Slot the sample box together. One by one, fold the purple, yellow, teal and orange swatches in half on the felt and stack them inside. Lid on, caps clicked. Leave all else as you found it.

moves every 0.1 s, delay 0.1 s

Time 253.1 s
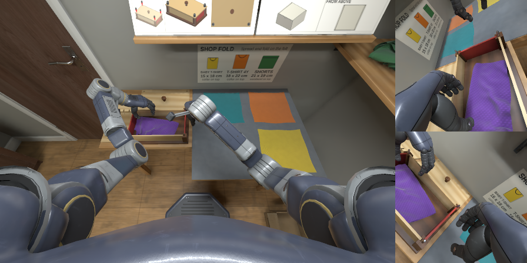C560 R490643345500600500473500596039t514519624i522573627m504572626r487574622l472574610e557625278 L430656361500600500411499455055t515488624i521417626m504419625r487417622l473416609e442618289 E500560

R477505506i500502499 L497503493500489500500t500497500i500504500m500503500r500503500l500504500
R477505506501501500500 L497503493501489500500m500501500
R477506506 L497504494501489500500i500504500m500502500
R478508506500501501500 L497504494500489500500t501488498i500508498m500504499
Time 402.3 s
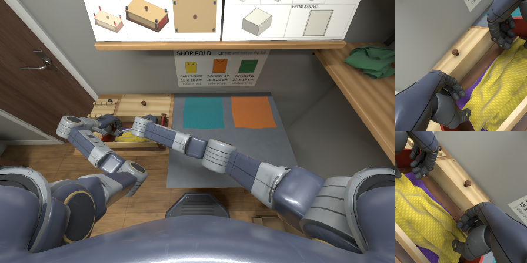C560 R436668344500600500471500596024t515528624i521566625m504567626r487568622l472570609e517609286 L393668344500600500474500404025t515473625i521433626m504433625r487432622l473431610e442627274 E500560

R501508498 L501508499
R501509499 L501509499e502500502
R502509499 L501508498e503500502
R501506499 L501506499e501500500
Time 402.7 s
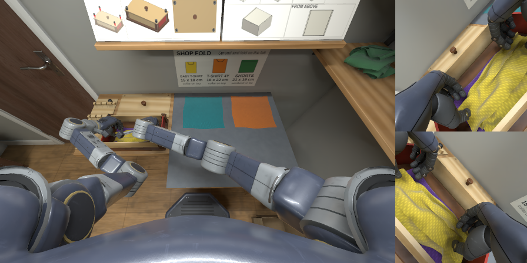C560 R436672344500600500471500596024t515527624i521566625m504567626r487568622l472570609e516609286 L393671344501600500474500404025t515473625i521433626m504433625r487432622l473431610e442627274 E500560

R501505499 L501505499e500499500
hold
hold
hold
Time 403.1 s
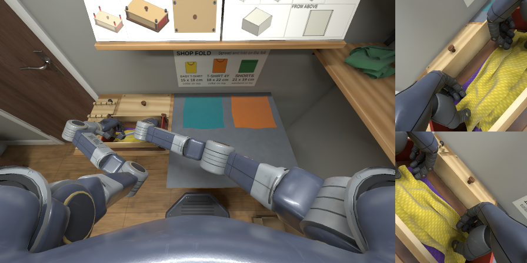C560 R436674344500600501471500596024t515527624i521566625m504567626r487567622l472570609e515608285 L393674344501600500474500404025t515473625i521433626m504433625r487432622l473431610e443627274 E500560

Rt500505500i500496500m500494500r500495500l500495500 Lt500494500i500506500m500505500r500506500l500505500
hold
Rt500505500i500496500m500494500r500495500l501494500 Lt500494500i500506500r500506500l500506500
Rt500504500i500496500m500494500r500495500l501494500 Lt500495500i500506500m500505500r500506500l500506500
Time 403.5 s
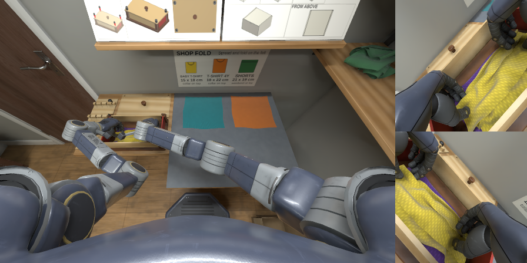C560 R436674344500600501471499596016t515531624i521563625m504562626r487563622l472565609e515608285 L393674344501600500474500404015t515468625i521438626m504437625r487438622l472435610e443627274 E500560

Rt500504500i500496500m500494500r500495500l500494500 Lt500495500i500506500m500505500r500506500l500506500
Rt500504500i500496500m500494499r500495500l500494500 Lt500495500i500507500m500505500r500506500l500506500
Rt500504500i500496500m500494499r500495500l500494500 Lt500495500i500507500m500505500r500506499l500506500
Rt500504500i500496500m500495500r500495500l500494500 Lt500495500i500507499m500505500r500506499l500506500
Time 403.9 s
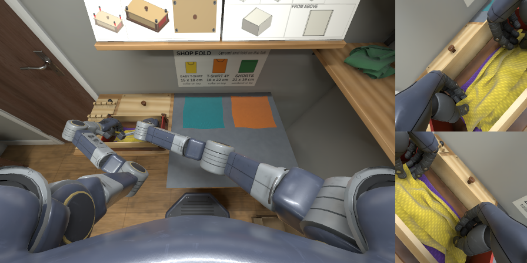C560 R436674344500600501471500596006t515536624i521558625m504555625r487557622l472558610e515609285 L393674344501600500474500404004t515463625i521445626m504442625r487444622l472442610e443627274 E500560

Rt500505500i500495500m500495500r500495500l500494500 Lt500495500i500507498m500505500r500506500l500506500
Rt500505500i500495500m500495500r501494500l500494500 Lt500493499m500505500r500505500l500506499
Rt500505500i500495500m500495500r501494500 Lt500492499m500505500r500504500
Rt500506500i500495500r500495500 Lt500497499i500503499m500506500
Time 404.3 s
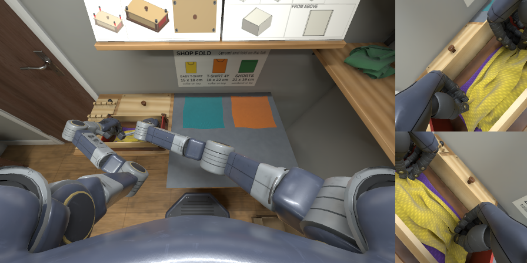C560 R436674344500600501471500596000t515539625i521554626m504550626r487551622l472551610e515609285 L393674344501600500474500404000t515461626i521448626m504448626r487451622l472450609e443627274 E500560

Rt500507499i500494499 Lt501490497i499506498m501502499
Ri499497499 Lt502475490i498514495m501506497
Rt501518493i498491496m501494496 Lt504462482i498521491m501508495
Rt503531486i498485493m501490494 Lt505459479i498523489m501510494
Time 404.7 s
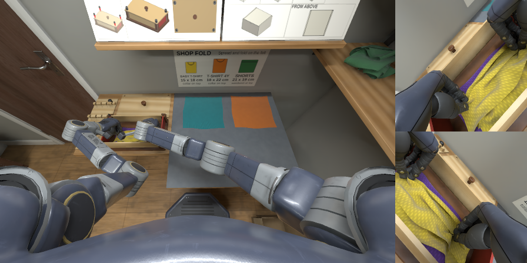C560 R436674344500600501471500596000t515540626i521550625m504549627r487547622l472549610e515608285 L393674344501600500474500404000t515460626i520448626m504450626r487453621l472451609e443627274 E500560

Rt505539479i498482491m502487493
hold
Rm503488493
Rt507535480
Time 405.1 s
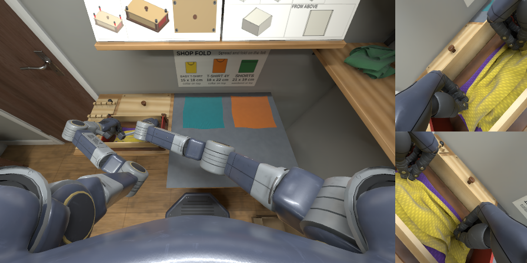C560 R436674344500600501471500596000t513547624i522549625m502549627r487547622l472549610e515608285 L393674344501600500474500404000t515459625i521448626m505449626r487453621l472451609e443627274 E500560

hold
hold
Rt505531482
hold
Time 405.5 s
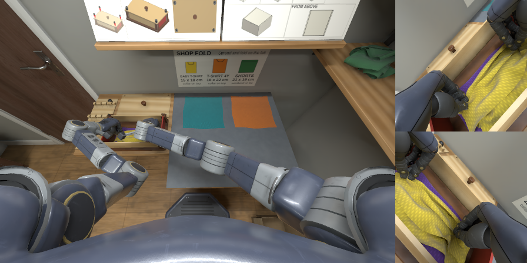C560 R436674344500600501471499596000t514549623i522551626m505550627r487547622l472549610e515608286 L393674344501600500474500404000t515459625i521448626m505449626r487453621l472451609e443627274 E500560

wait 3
R502497499 L501496499
R502494500 L501493500
R501490501 L501490501
R501487501 L501487501
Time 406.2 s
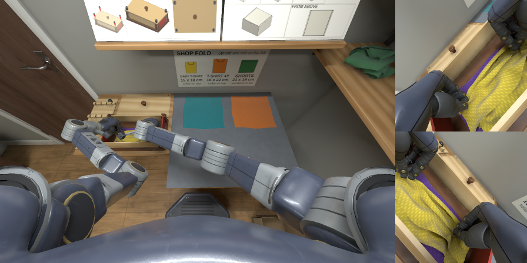C560 R436673344500600501471500596000t514549623i522551626m505550627r487547622l472549610e516609286 L393673344501600500474500403000t515459625i521448626m505449626r487453621l472451609e443627274 E500560

R501486501 L501486501
R501486501 L501486501
R501485501e501495506 L501486501
R501486501e501495506 L501487501
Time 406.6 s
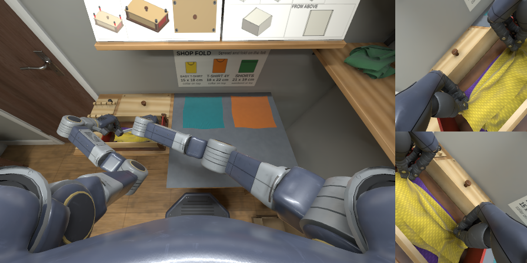C560 R436668345500600501471500596000t514549623i522551626m505550627r487547622l472549610e516608287 L393667345501600500474500404000t515458625i521448626m505449626r487453621l472451609e442627275 E500560

R501489501 L501489501
R501492500 L501492500
hold
L501498499
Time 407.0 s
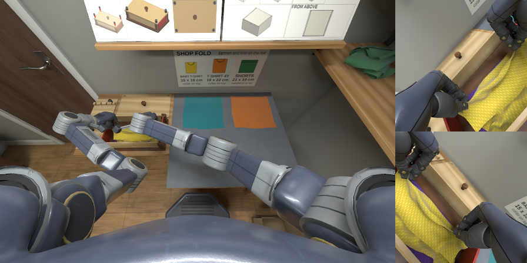C560 R436663346500600501471499596000t514549623i522551626m505550627r487547622l472549610e517607288 L393663346500600500474500404000t515458625i521448626m505449626r487453621l472451609e442626276 E500560

hold
hold
hold
R501494498 L501494498
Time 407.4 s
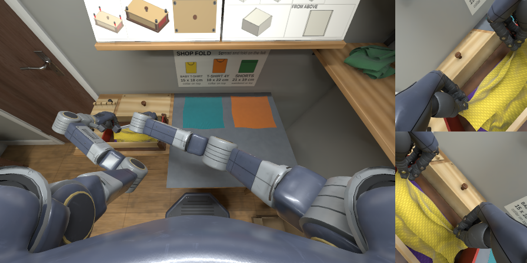C560 R436663346500600501471500596000t514549623i522551626m505550627r487547622l472549610e517607288 L393663346501600500474500404000t515458625i521448626m505449626r487453621l472451609e442626277 E500560

R501488497501500500500 L501488497501500500500
R501482496502500501500 L501482497503500500500
R502479496503500501500 L501478496503500499500
R502477496503500501500 L501476495503500499500
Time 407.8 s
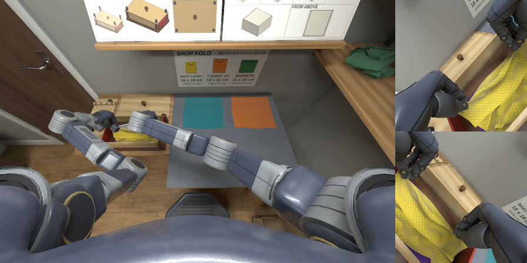C560 R436658345500600502471498596000t514549623i522551626m505550627r487547622l472549610e518608288 L393658345501600502474502404000t515458625i521448626m505449626r487453621l472451609e442626276 E500560

R501476496503500501500 L500476495503500499500
R501476496503500501500 L500476496503500499500
R501476495503500501500 L500476496503500499500
R501476495503500501500 L501477496503500499500
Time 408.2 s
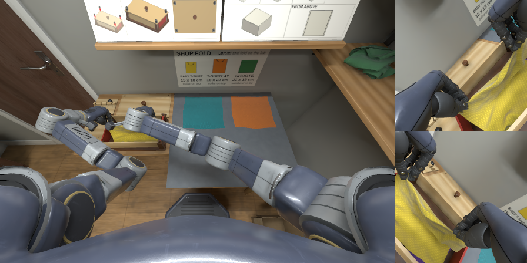C560 R436648344498600507471493595000t514549623i522551626m505550627r487547622l472549610e520609289 L393648344502600507474507404000t515458625i521448626m505449626r487453621l472451609e441625278 E500560

R501476496503500500500 L501476496503500499500
R501476496503500500500 L500476495503500499500
R501476495503500501500 L500476495503500499500
R501477496503500501500 L501476496503500499500
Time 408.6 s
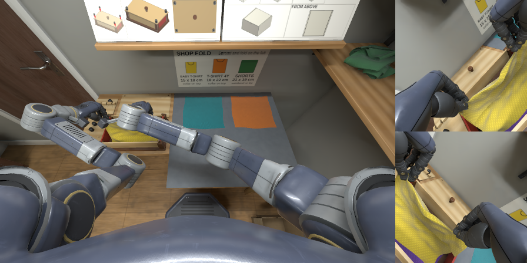C560 R436638342497599511471488595000t514549623i522551626m505550627r487547622l472549610e520608290 L393638343503599511474512404000t515458625i521448626m505449626r487453621l472451609e440624280 E500560

R501477496503500501500 L501476496
R501476495503500501500 L501476496502500499500
R501476495503500501500e498493506 L501476495503500499500e497493511
R501476496503500501500 L501476495504500499500
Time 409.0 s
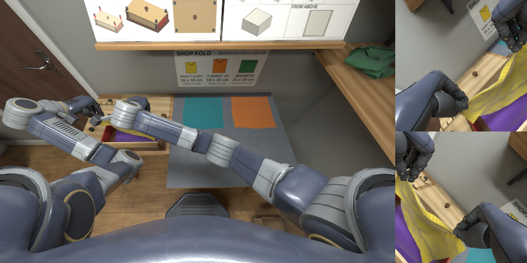C560 R436628341496599516472484594000t514549623i522551626m505550627r487547622l472549610e520607291 L393628341505599515474516405000t515458625i521448626m505449626r487453621l472451609e438622283 E500560

R501477496502500501500 L501477496503500500500
R501482496502500500500 L500481497502500500500
R501486497 L501487497
R501493498 L501493498501500499500
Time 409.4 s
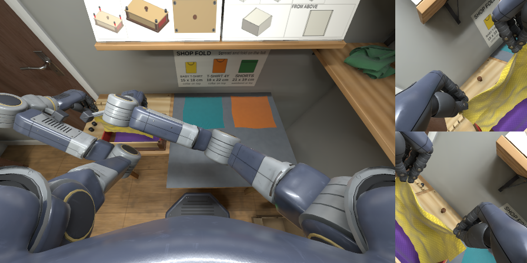C560 R436619340495598519472480594000t514549623i522551626m505550627r487547622l472549610e519604293 L392619340505598519475520405000t515458625i521448626m505449626r487453621l472451609e436619287 E500560

R501497498500500501500 L501497499
hold
hold
hold
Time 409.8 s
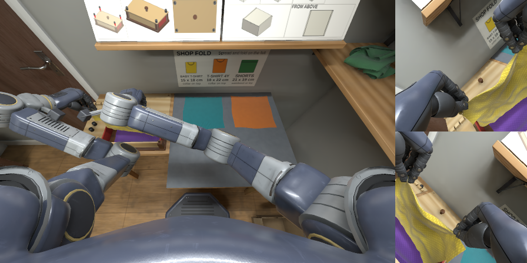C560 R436617340494598520472479594000t514549623i522551626m505550627r487547622l472549610e519604293 L392617340506598520475521406000t515458625i521448626m505449626r487453621l472451609e436619288 E500560

hold
hold
hold
hold
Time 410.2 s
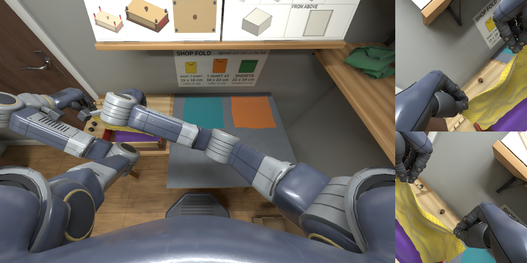C560 R436617340494598520472479594000t514549623i522551626m505550627r487547622l472549610e519604293 L392617340506598520475521406000t515458625i521448626m505449626r487453621l472451609e436619288 E500560

hold
hold
hold
hold
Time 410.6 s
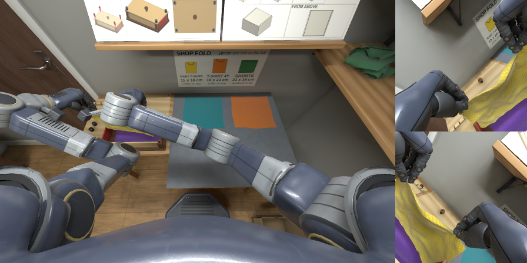C560 R436617340494598520472479594000t514549623i522551626m505550627r487547622l472549610e519604293 L392617340506598520475521406000t515458625i521448626m505449626r487453621l472451609e436619288 E500560

hold
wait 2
R506495498502501500500 L507500496502500500500
R512490496504502501500 L514501494505500499500
R519485493505503502500 L522502492507499498500
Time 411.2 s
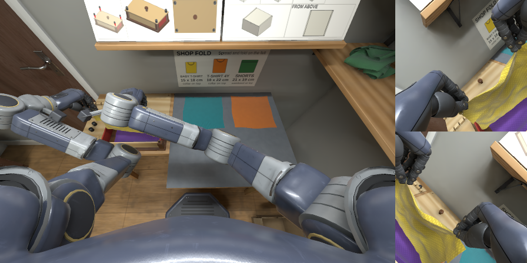C560 R438616339494597522473477594000t514549623i522551626m505550627r487547622l472549610e519604293 L394617339506597522475523406000t515458625i521448626m505449626r487453621l472451609e437619287 E500560

R524482493506503502500 L528502492507499498500
R527485494505503501500 L531501495505499499500
R529489496503502500500 L532500498
R530494498502501500500 L531500500
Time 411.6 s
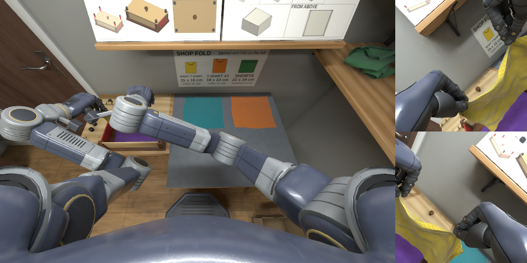C560 R448609337493595529477470593000t514549623i522551626m505550627r487547622l472549610e524608293 L406618338508595530477531408000t515458625i521447626m505449626r487453621l472451609e445626278 E500560

R532498500501501500500 L531500501
R533500500 L532500500
R533499500e522510498 L532500500500499500500e512507481
R533499499 L532500500
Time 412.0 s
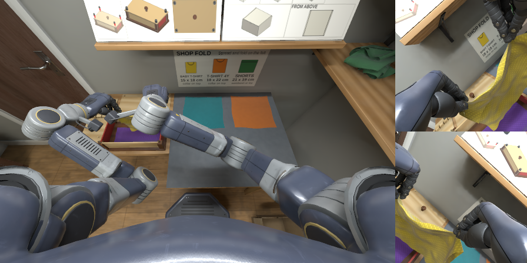C560 R461608337493595531478468592000t514549623i522551626m505550627r487547622l472549610e533614291 L419618338508595530477531408000t515458625i521447626m505449626r487453621l472451609e451629269 E500560

R533500500499501500500 L532500500
R533500500 L531500500
R533500500 L531500500
R532500500500501499500 L531500499
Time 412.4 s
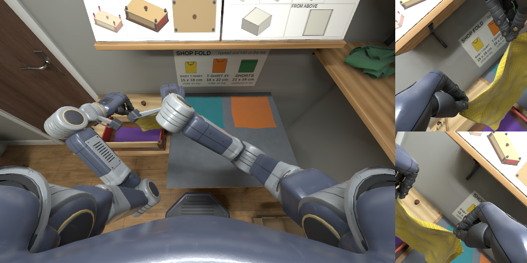C560 R475608338493595530479469593000t514549623i522551626m505550627r487547622l472549610e542618288 L433618339507595530478531408000t515458625i521448626m505449626r487453621l472451609e454632260 E500560

R532500500 L531500499500499499500
R533499500 L531500500
R533499500 L531499500
R533500500500501500500 L531500500
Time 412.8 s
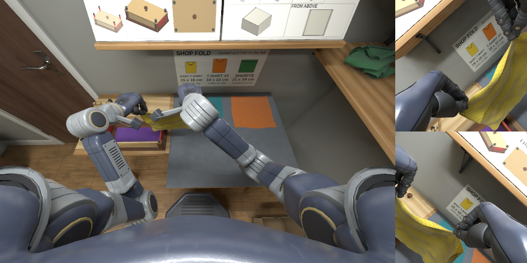C560 R489608338494595530480469593000t514549623i522551626m505550627r487547622l472549610e550623283 L446619339508595530479531407000t515458625i521448626m505449626r487453621l472451609e453633252 E500560

R532500500e517507485 L531500500
R532501500e516507484 L530502501501499500500
R531502501e513508482 L529504501
R530505502e510508481 L528508502499500501500
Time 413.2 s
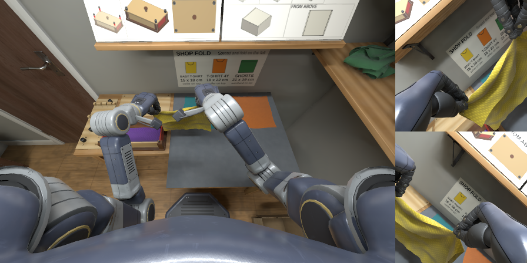C560 R503609339494595530480469593000t514549623i522551626m505550627r487547622l472549610e556626275 L459620340507595530480531407000t515458625i521447626m505449626r487453621l472451609e452634247 E500560

R529507503499501500500 L526511503498500501500
R528511504498501499500 L524514505497500500500
R526515505497500499500 L523517505497500500500
R524518505496500499500 L523519506497500501500
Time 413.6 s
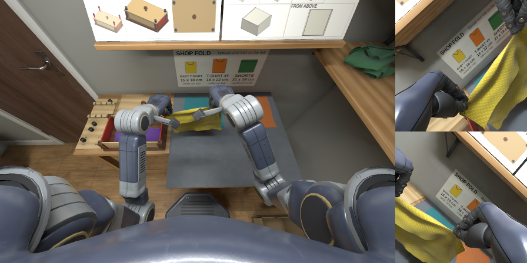C560 R516613341495596528481471594000t514549623i522551626m505550627r487547622l472549610e560630267 L470625342507596527479528406000t515458625i521447626m505449626r487453621l472451609e451634246 E500560

R524519506496500499500 L522520505497500501500
R524520507497500499500 L522519506497500500500
R524520507497501499500 L522520506497500500500
R523520506496501499500 L521520506497500501500
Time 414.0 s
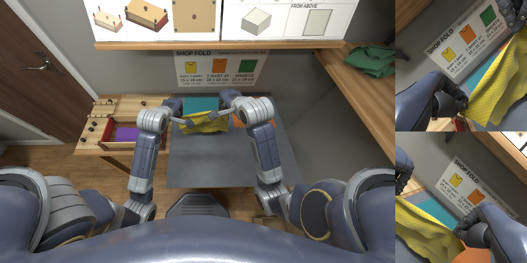C560 R526622344496597523480477595000t514549623i522551626m505550627r487547622l472549610e561632259 L480634345506597522479523405000t515458625i521447626m505449626r487453621l472451609e452634247 E500560

R522519506496500499500 L520519505497500501500
R518515505 L517515504498500501500
R514510503499500500500 L512511503498500500500
R507505501499500500500 L506505501
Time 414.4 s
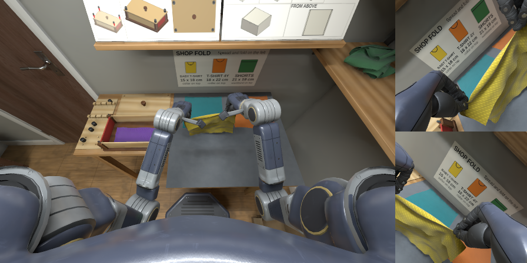C560 R535629346496598518480482596000t514549623i522551626m505550627r487547622l472549610e560633255 L488642347504598518479518404000t515458625i521447626m505449626r487453621l472451609e454633249 E500560

Li497524489
hold
hold
hold
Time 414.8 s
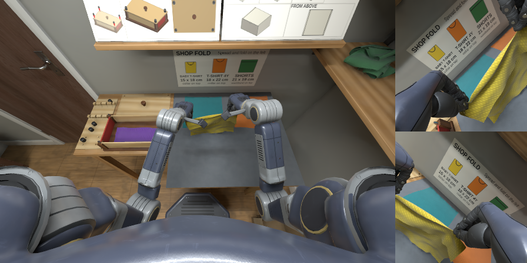C560 R536630347496598517480482596000t514549623i522551626m505550627r487547622l472549610e560633254 L489643347504598517479518404000t515458625i522448626m505449626r487453621l472451609e455633250 E500560

hold
R499499499 L498500499
hold
R499499498
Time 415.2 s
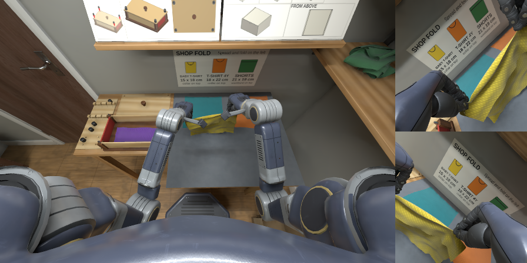C560 R536630347496598517480482596000t514549623i522551626m505550627r487547622l472549610e560633254 L489643347504598517479518404000t516458625i522448626m505449626r487453621l472451609e455633250 E500560

hold
hold
R500500499 L499500498
R500502496 L499501496
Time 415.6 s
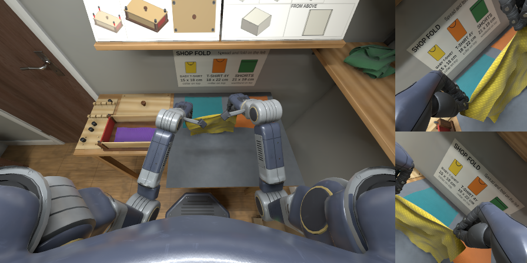C560 R536630346497598517480482596000t514549623i522551626m505550627r487547622l472549610e560633254 L489643347504598517479518404000t516458625i522448626m505449626r487453621l472451609e455633250 E500560

R500505491499500500500 L499502493499500501500
R499508486 L500504489
R500511483498500499500 L500506486499500500500
R500512481 L499507484498500500500
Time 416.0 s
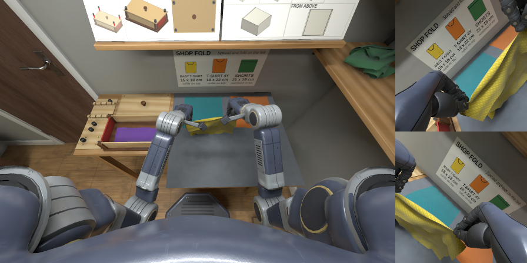C560 R536633342497599516480483597000t514549623i522551626m505550627r487547622l472549610e558633250 L489644344504599516479516404000t516458625i522448626m505449626r487453621l472451609e453634248 E500560

R499512481498500499500 L499507484
R499512482 L500507485498500500500
R500512482498500500500 L500507485
R500513481 L500507485498500501500
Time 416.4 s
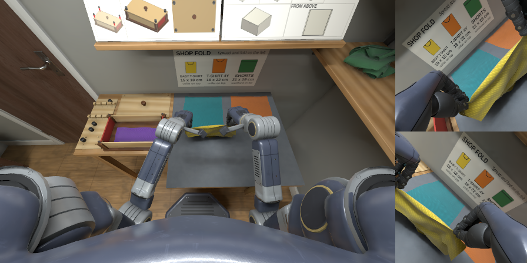C560 R536639335498599514480486597000t514549623i522551626m505550627r487547622l472549610e553634240 L489647337504599513479514403000t516458625i522448626m505449626r487453621l472451609e449634243 E500560

R500512481499500500500 L500507485
R499512481498500499500 L500506485499500500500
R499512482498500499500 L500507484498500500500
R500512482 L500507485
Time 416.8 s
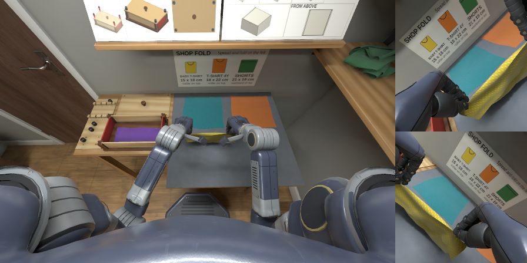C560 R536644327498599511480489597000t514549623i522551626m505550627r487547622l472549610e547632229 L489651331503599511479512403000t516458625i522448626m505449626r487453621l472451609e444634239 E500560

R500512482498500500500 L500507485498500500500
R500512481e484490478 L500507485
R500512481498500499500 L500507485498500501500
R499512482 L500507485
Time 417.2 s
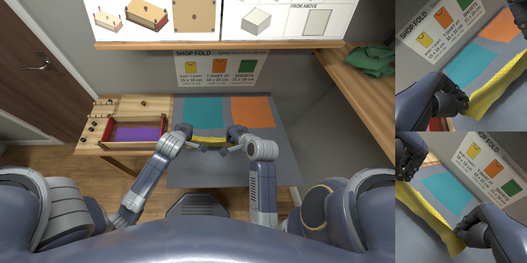C560 R536650319498600509480491598000t514549623i522551626m505550627r487547622l472549610e540629219 L489654325503600509479509403000t516458625i522448626m505449626r487453621l472451609e439633236 E500560

R499512482499500500500 L500507485498500500500
R500513481498500500500 L500507485
R500513481 L500507484499500500500
R500512482498500499500e497488480 L500507484498500501500e486497496
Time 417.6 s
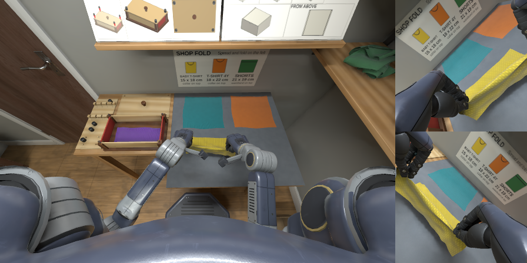C560 R536656311499600506480494598000t514549623i522551626m505550627r487547622l472549610e535624209 L489657318502600506479507402000t516458625i522448626m505449626r487453621l472451609e435632232 E500560

R500512482e503489481 L500506485
R500512482498500500500e503489481 L500507486498500501500
R500512482498500500500 L500507485
R500512482 L500507485499500500500
